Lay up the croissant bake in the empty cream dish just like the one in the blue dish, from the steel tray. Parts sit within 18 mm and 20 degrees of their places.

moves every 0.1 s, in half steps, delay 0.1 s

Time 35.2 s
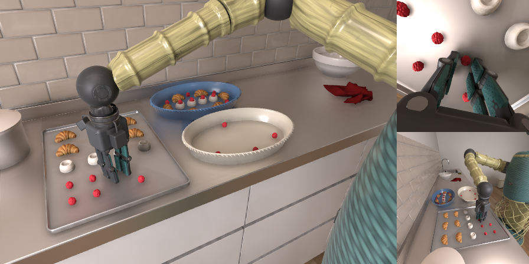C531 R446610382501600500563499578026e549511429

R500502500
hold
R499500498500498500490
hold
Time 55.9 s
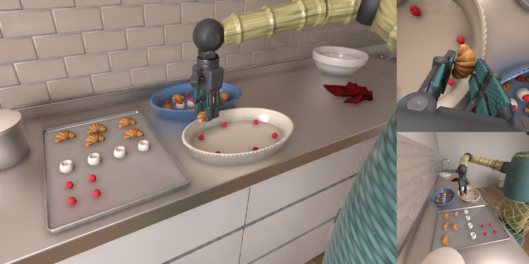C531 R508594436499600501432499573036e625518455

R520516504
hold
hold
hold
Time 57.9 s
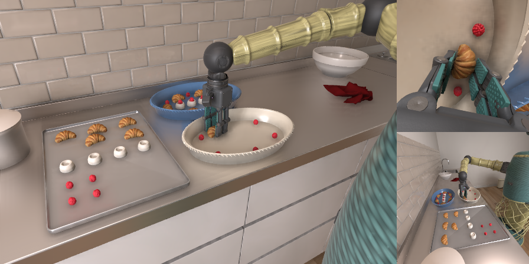C531 R513609437500600500430500571037e629525456

R500474500
R496450499
R480432503500502500500
R456430508500506500460e467474496
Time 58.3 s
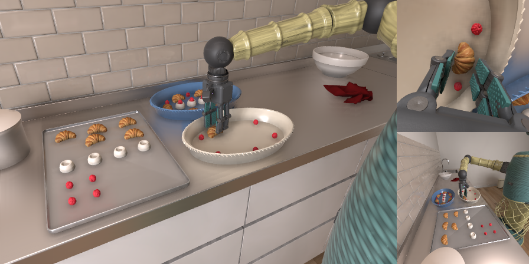C531 R513604437500600500430500571040e630523456

R425448515500508500500
R403474520500508500500
R394490523500508500500
R391496522500508500500
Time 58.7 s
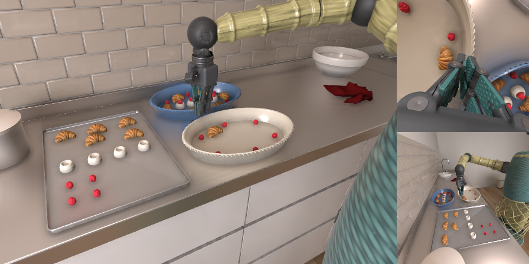C531 R499593440500600500434500575000e617518455

R391498522502508499500
R391500522503508501526
R391502522501510502500
R394502523501510502500
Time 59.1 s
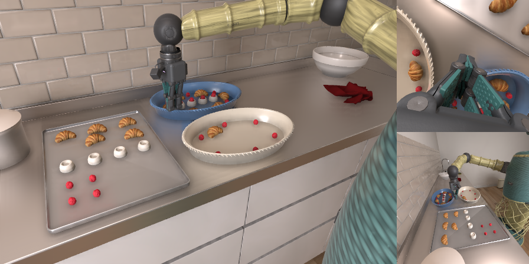C531 R476592445501600500438501579000e595518452

R394506523503508501500
R393508521503508501500
R397516520503508501500
R405522519503508501518
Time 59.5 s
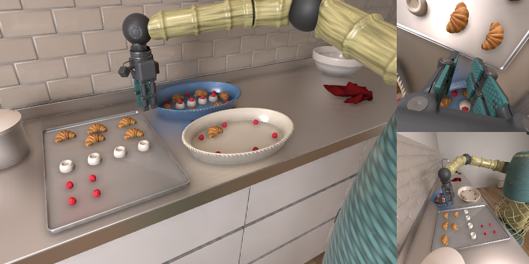C531 R453593450501600499444501583026e572521446

R434528516503506501500
R461532509503504501500
R485522505
hold
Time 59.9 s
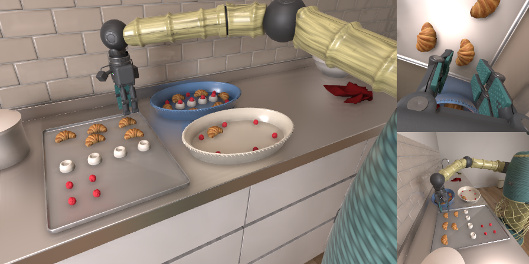C531 R438598453501600499448501585044e556527439

R500500500501500502500
hold
hold
hold
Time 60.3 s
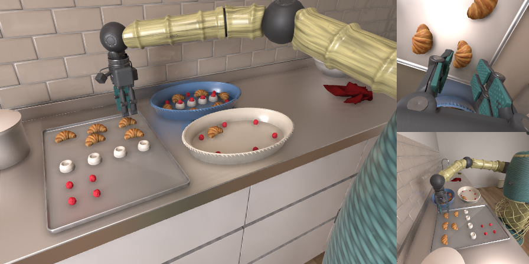C531 R437599453500600500448500585044e556527439

hold
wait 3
R501522497500498500500
R503544497
R501552497500498500500
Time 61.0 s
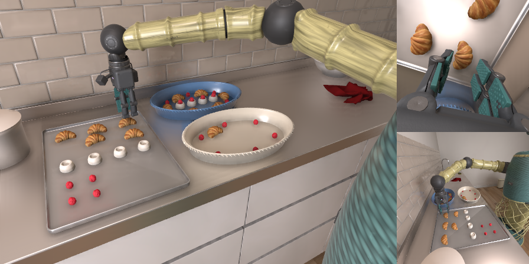C531 R438602452500600500447500585044e556528439

R500538500
R501522497
R502510499
hold
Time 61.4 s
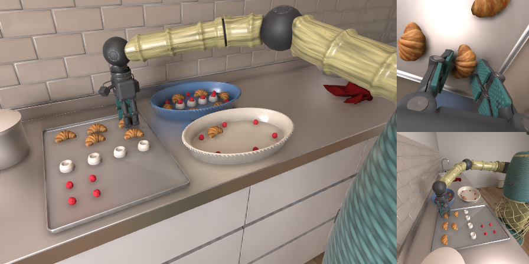C531 R438609452500600500447500585044e556532440

hold
R499498498500500500492
R499498498
hold
